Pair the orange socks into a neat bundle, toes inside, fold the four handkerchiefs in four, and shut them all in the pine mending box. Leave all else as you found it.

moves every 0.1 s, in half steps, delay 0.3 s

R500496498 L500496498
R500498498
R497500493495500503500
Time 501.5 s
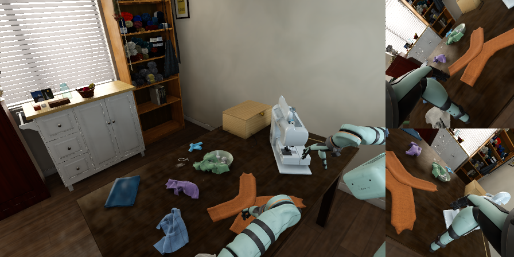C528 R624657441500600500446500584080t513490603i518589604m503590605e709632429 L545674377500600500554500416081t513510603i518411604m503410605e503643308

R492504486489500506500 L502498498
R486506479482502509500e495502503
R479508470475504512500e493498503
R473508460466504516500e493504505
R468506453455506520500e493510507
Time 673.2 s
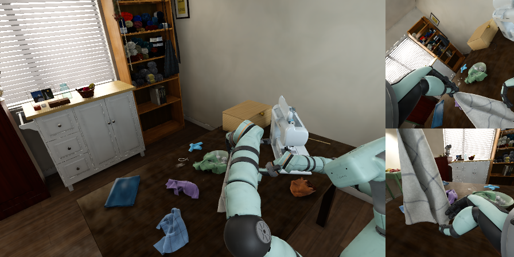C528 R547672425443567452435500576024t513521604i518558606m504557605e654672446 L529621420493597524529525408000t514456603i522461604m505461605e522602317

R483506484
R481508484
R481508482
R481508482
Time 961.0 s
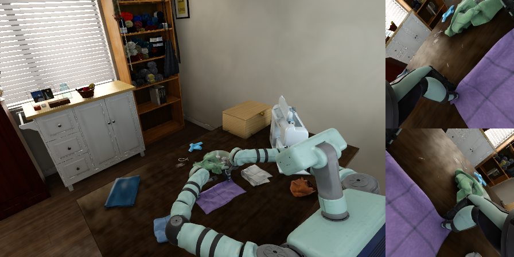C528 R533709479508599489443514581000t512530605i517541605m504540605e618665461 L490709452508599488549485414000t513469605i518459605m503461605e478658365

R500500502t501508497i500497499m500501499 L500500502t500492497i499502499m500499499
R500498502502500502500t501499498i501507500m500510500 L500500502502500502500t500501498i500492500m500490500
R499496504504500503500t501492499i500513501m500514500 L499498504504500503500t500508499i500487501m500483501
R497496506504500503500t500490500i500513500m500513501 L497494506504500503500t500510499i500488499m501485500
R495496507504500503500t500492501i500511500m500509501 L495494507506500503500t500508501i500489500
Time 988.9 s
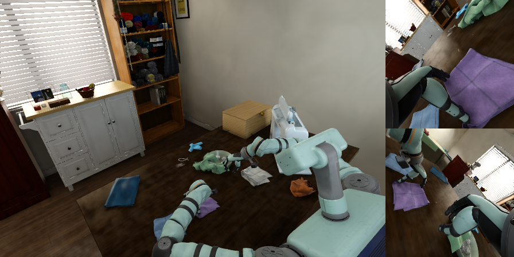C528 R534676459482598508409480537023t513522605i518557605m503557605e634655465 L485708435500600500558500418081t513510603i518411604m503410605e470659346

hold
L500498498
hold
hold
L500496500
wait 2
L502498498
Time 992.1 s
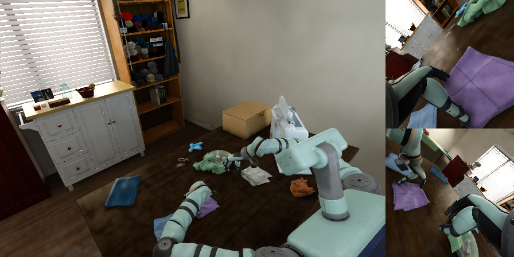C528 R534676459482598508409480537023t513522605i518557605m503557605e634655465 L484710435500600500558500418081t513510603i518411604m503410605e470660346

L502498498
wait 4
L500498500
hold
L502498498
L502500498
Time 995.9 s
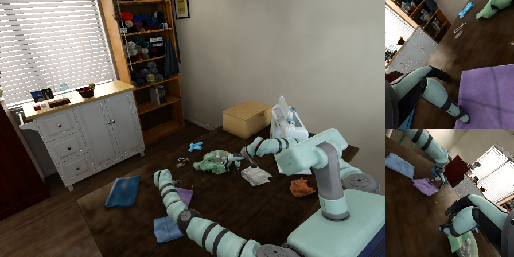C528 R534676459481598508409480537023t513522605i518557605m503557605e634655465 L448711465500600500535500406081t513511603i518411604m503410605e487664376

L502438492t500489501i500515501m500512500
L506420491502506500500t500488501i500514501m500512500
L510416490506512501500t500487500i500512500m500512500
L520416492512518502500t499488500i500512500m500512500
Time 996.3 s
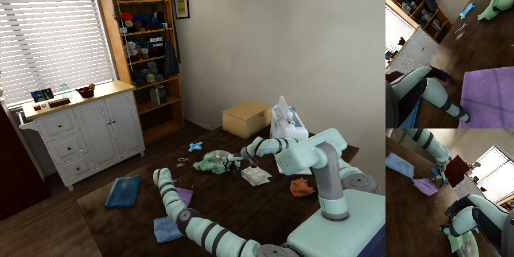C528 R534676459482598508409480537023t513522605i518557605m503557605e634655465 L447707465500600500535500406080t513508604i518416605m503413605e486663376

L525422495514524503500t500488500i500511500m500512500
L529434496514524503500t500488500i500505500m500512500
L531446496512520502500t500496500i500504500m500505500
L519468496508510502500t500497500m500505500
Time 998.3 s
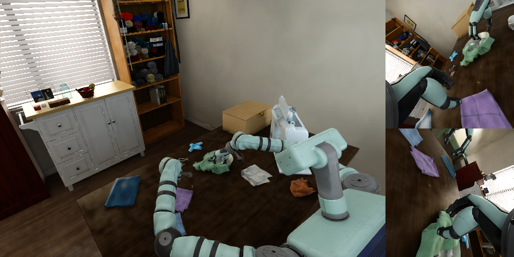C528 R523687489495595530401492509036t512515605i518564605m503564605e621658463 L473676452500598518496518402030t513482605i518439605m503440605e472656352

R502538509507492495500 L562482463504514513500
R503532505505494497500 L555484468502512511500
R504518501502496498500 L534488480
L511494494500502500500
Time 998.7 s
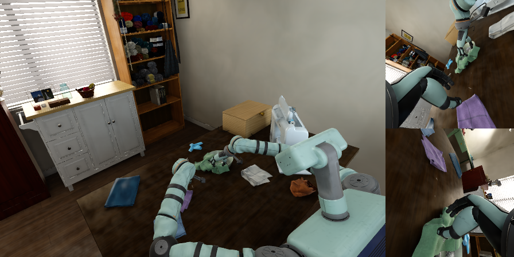C528 R523696494496593536400496501036t512515605i518564605m503564605e618662462 L487672444490597522483520404030t513482605i518439605m503440605e469654344

hold
L502498498500500500500
hold
R502496498 L502496498
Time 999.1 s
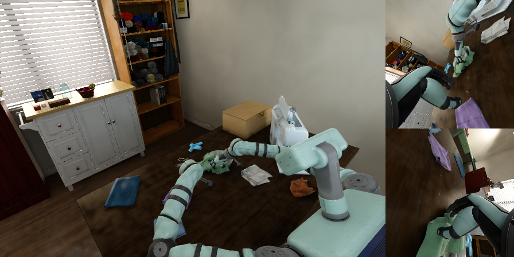C528 R523699495497593537400497498036t512515605i518564605m503564605e618665461 L492671441488596523479521404030t513482605i518439605m503440605e469652341

hold
R502500500
R502506502
R502508502
R504506503
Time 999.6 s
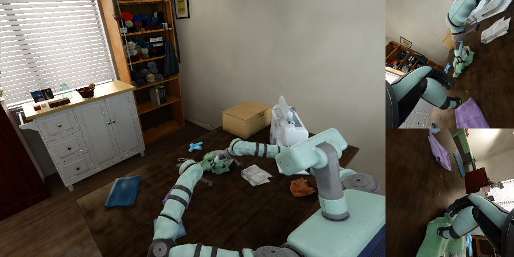C528 R523699495497593537400497498036t512515605i518564605m503564605e618665461 L492671441488596523479520404030t513482605i518439605m503440605e469652341

R503506505
R501506504
R502506502
R502508502
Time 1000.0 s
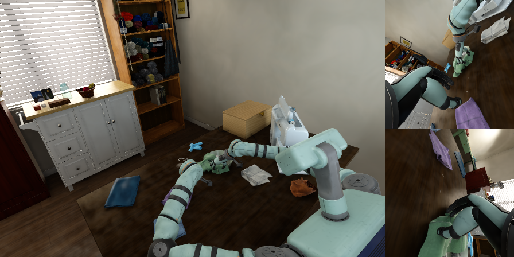C528 R523702496497593537400497498036t512515605i518564605m503564605e618666461 L492671441488596523479520404030t513482605i518439605m503440605e469652341

R504508503
R504506503
R502506502
R502506502
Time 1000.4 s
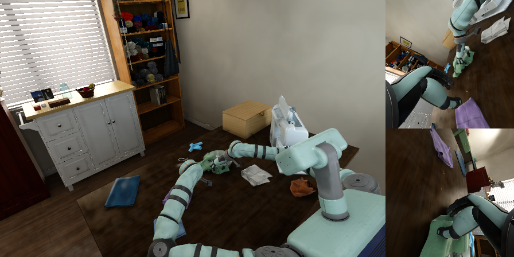C528 R522704497497593537400497498036t512515605i518564605m503564605e617667460 L492671441488596523479520404030t513482605i518439605m503440605e469652341

R502506502
R502506502
R504506503
R504506503
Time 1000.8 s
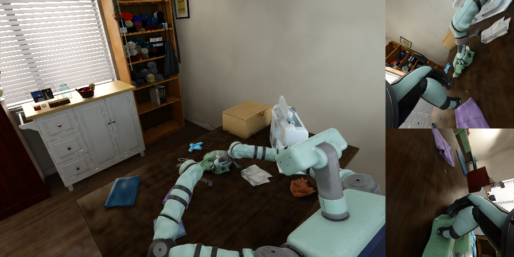C528 R522706498497593537400497498036t512515605i518564605m503564605e617668460 L492671441488596523479520404030t513482605i518439605m503440605e469652341

R502506502
R502506502
hold
R502498498
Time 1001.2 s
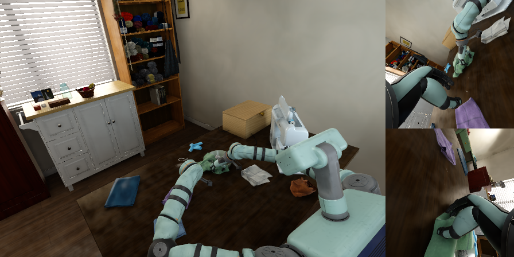C528 R522708499497593537400497498036t512515605i518564605m503564605e616669460 L492671441488596523479520404030t513482605i518439605m503440605e469652341

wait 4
R504498499
hold
R502498498
hold
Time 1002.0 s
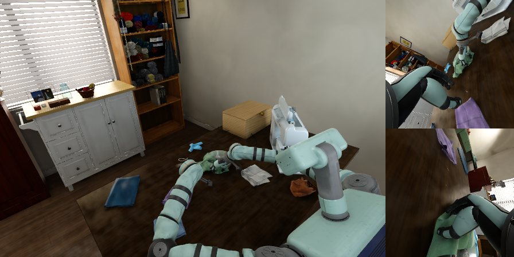C528 R522710500497593537400497498036t512515605i518564605m503564605e616670459 L492671441488596523479520404030t513482605i518439605m503440605e469652341

R502498498
R502498500
R502500500
hold
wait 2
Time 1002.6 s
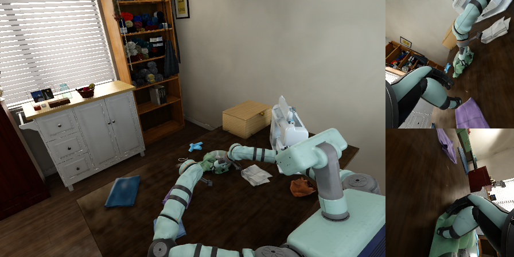C528 R522710500497593537400497498036t512515605i518564605m503564605e615670459 L492671441488596523479520404030t513482605i518439605m503440605e469652341

hold
R502498498
R502500498
R504500499
R504500501
hold
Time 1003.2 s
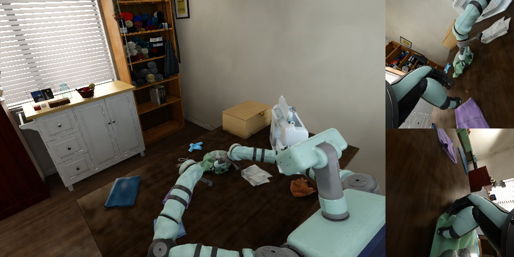C528 R522711500497593537400497498036t512515605i518564605m503564605e615670459 L492671441488596523479520404030t513482605i518439605m503440605e469652341

hold
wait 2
Rt500506500i500495500m500495500
hold
R502502498t500506500m500495500
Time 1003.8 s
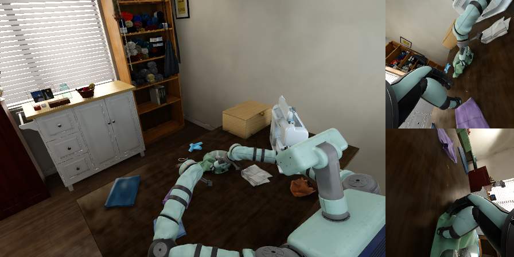C528 R522711500496593537400497498036t512515605i518564605m503564605e615670459 L492671441488596523479521404030t513482605i518439605m503440605e469652341

Rt500505500i500495500m500495500
Rt500505500i500495500m500495500
Rt500505500i500494500m500495500
Rt500505500i500493500m500495500
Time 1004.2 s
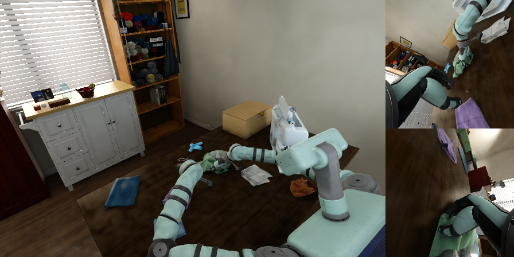C528 R522711500496593537400496498027t512520605i517562605m503559605e615670459 L492671441488596523479521404030t513482605i518439605m503440605e469652341

Rt500505500m500495500
R506502501t500505500i501491499m500495500
R506502501t500505500i501490499m500495500
Rt500505500m500495500
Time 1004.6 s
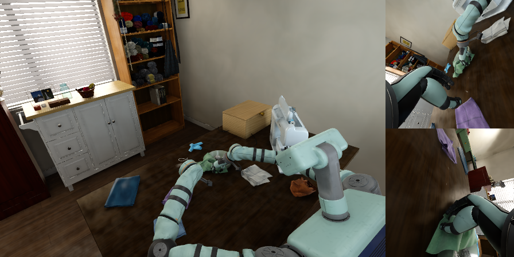C528 R522711500496593537400496498017t512526605i517560606m503553605e615670459 L492671441488596523479521404030t513482605i518439605m503440605e469652341

Rt500506500i500492500m500495500
R504502499t500506499i500492499m500494499
Rt500506499i500491499m500494499
Rt500507499i500490498m501493499
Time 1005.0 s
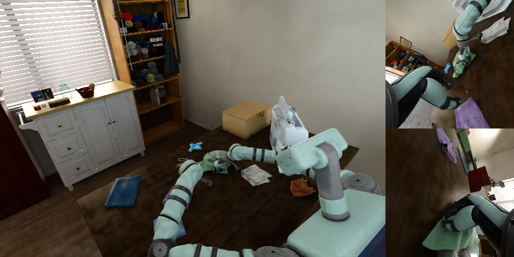C528 R522711500496593537400496498006t513532605i518554606m503547606e615670459 L492671441488596523479521404030t513482605i518439605m503440605e469652341

Ri500492499m501498499
Rt500504499i500492499
Rt500502499i500492498
Rt500505499i500495499m500497499
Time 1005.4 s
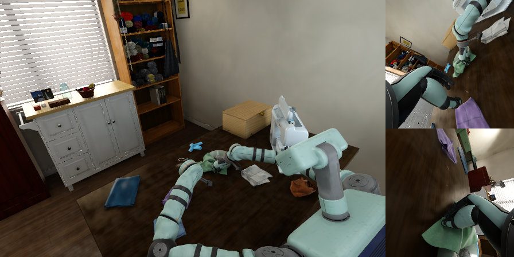C528 R522710500496593537400496498000t513534606i518547606m503544607e615670459 L492671441488596523479521404030t513482605i518439605m503440605e469652341

Rt500510497i499494498m500496499
Rt501515495i499492497m500495498
Rt501516494i499490496m500494497
hold
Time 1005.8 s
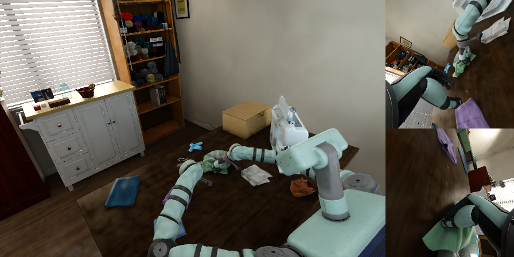C528 R522711500496593537400497498000t512533606i518544606m503544606e615670459 L492671441488596523479521404030t513482605i518439605m503440605e469652341

hold
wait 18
R503486494
R504474489
R505464487502502500500t501513496i499492497m501495498
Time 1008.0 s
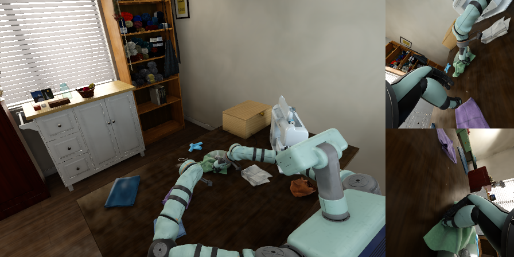C528 R522710500496593537400497498000t512535605i518544606m503543606e615670459 L492671441488596523479521404030t513482605i518439605m503440605e469652341

R503458484t501510497i499494498m501497499
R500452488500502502500t501509498
R500450492497502504500i499494498
R499450494497504506500t501510497
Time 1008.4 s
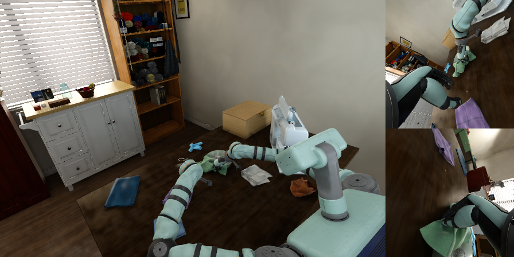C528 R522705498497592538400497499000t512535605i519544606m503543606e616668460 L492671441488596523479520404030t513482605i518439605m503440605e469652341

R499448496497506507500i499493497m500495498
R500448498496506509500
R500448500496506509500
R500452500496506509500
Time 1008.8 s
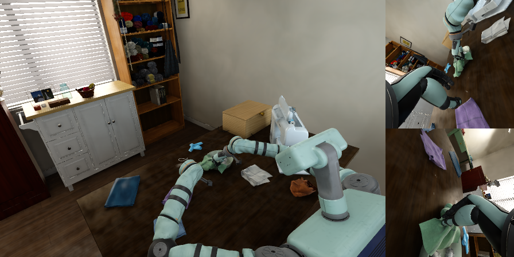C528 R521695497495593537400493502000t513535606i519545606m503544606e617664461 L492671441488596523479520404030t513482605i518439605m503440605e469652341

R500456500496506509500
R500460502497504507500
R500464502497504506500
R500478500
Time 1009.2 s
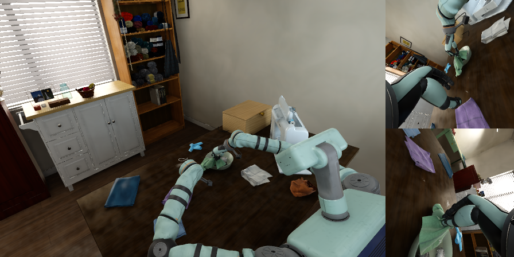C528 R521684497490593534401486507000t512535606i519545606m503543606e618660462 L492671441488596523479521404030t513482605i518439605m503440605e469652341

hold
hold
hold
R504496499500500502500
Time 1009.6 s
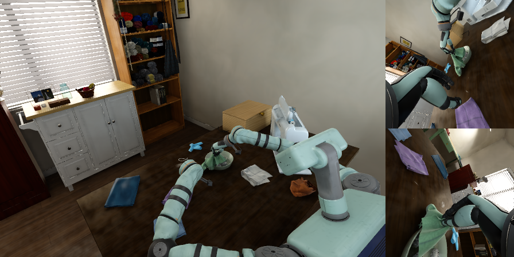C528 R520679497487594533402483509000t512535606i519545606m503543606e617657462 L492671441488596523479521404030t513482605i518439605m503440605e469652341

hold
R502498498
hold
hold
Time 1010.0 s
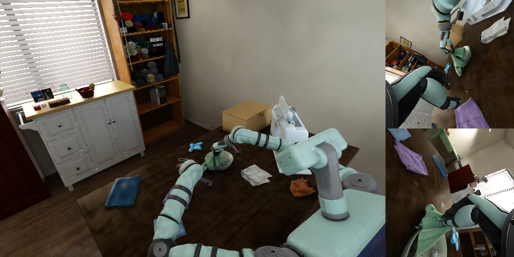C528 R520679497487594533402483509000t512535606i519545606m503543606e617658462 L492671441488596523479520404030t513482605i518439605m503440605e469652341

hold
R503482496502500502500
R501466494501500506500
R499460494500500508500
R499458494500500508500
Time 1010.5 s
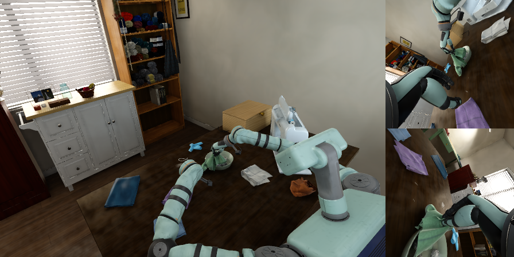C528 R520679497487594533402483509000t512535606i519545606m503543606e617658462 L492671441488596523479520404030t513482605i518439605m503440605e469652341

R501454494500500508500
R502454492500500508500
R502452492500500508500
R500450490500500510500
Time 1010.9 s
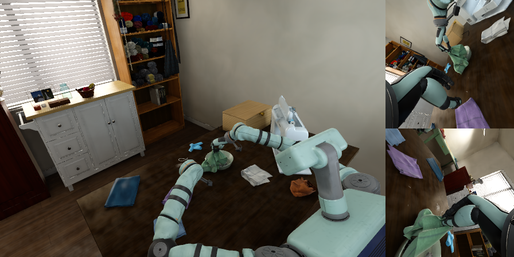C528 R520671497482593533403478509000t512535606i519545606m503543606e618655462 L492671441488596523479520404030t513482605i518439605m503440605e469652341

R500448488500498508500
R502446488501498506500e496476497
R503442484501498506500e498472498
R504442478501496506500
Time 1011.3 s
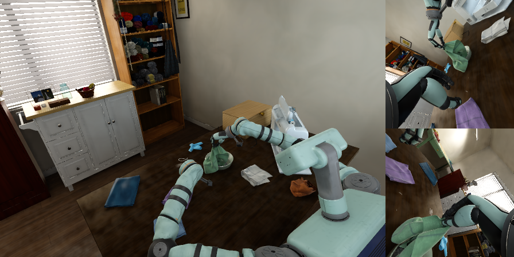C528 R519661495476591533405471509000t513535606i519545606m503543606e619652462 L492671441488596523479520404030t513482605i518439605m503440605e469652341

R507444475501496504500
R507444473501496504500
R510450471499496506500
R512456472499496506500
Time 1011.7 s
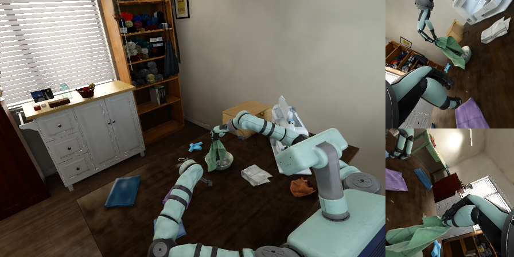C528 R519649492471590534406467507000t513535606i519545606m503543606e619646462 L492671441488597523479520404030t513482605i518439605m503440605e469652341

R514462470500496502500
R516470469500496500500
R517474463500494500500
R520474461500494500500
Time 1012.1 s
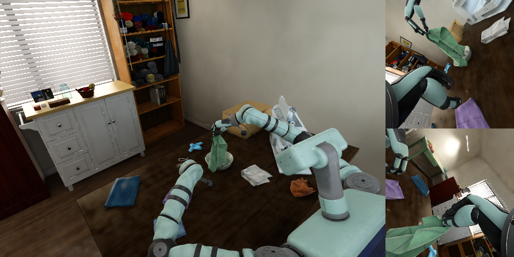C528 R520638486466588533407463504000t512535606i519545606m503543606e621642462 L492671441488596523479520404030t513482605i518439605m503440605e469652341

R522476461500496500500t501510497i499492498
R522480459500494500500t501511497m501495498
R522484459t501513496i498491497
R524486460498496500500t501514495i498490496m501494497
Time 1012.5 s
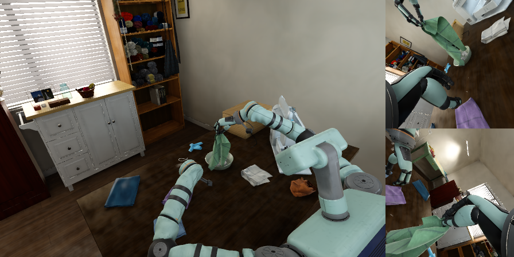C528 R523633478465588532407463501000t512535606i519545606m503543606e624639463 L492671441488597523479520404030t513482605i518439605m503440605e469652341

R524490462498496500500t501516495i498489496
R521492467500496500500t501517495m501493497
R512494480
R505496493i499489496
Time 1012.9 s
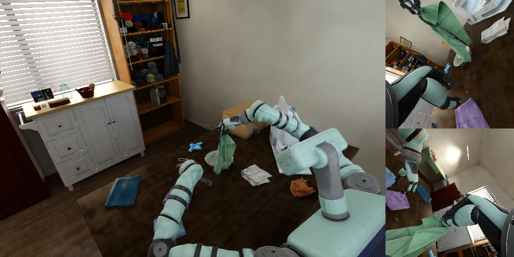C528 R528629469464588531407463498000t512535606i518544606m503543606e628637463 L492671441488596523479520404030t513482605i518439605m503440605e469652341

Rt501514496i499491497m501494497
Rt501511497i499493498m500495498
hold
hold
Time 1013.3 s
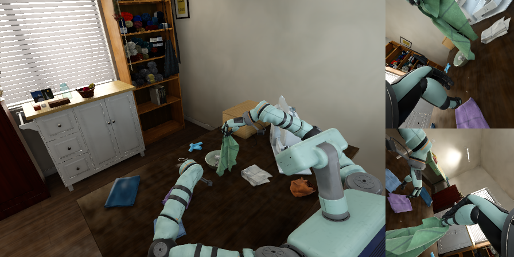C528 R530629465463588530407463496000t513535606i518544606m503543607e630636463 L492671441488596523479520404030t513482605i518439605m503440605e469652341

hold
hold
hold
hold
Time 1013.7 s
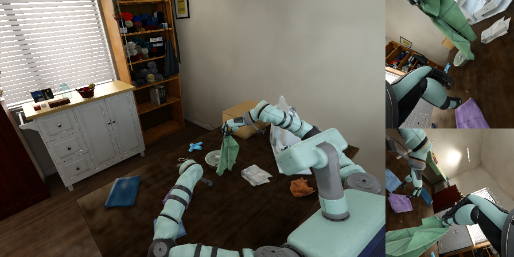C528 R530629465463588530407463496000t512534606i518544606m503542607e630636463 L492671441488596523479520404030t513482605i518439605m503440605e469652341

hold
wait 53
R502496498498500500500 L502488498499498494500t500499500i500502500m500501500
L502480498496496487500t500498500
R502496498498500498500 L505476497497494485500t500494499i500504499m500502500
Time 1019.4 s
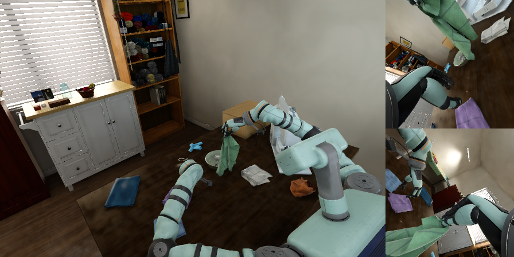C528 R530629465463588530407463496000t512534606i518543606m502542607e630636463 L492671441488596523479520404030t513482605i518439605m503440605e469652341

R502498498496500497500 L505476497497494483500t500499500i500501500m500501500
R502496498496500497500 L504474499495494483500t500496499i500503499m500501499
R500496498496500497500 L506474501496494481500t500499500i500501500m500502500
R502496498496500499500 L508474502496494481500t500498500m500501500
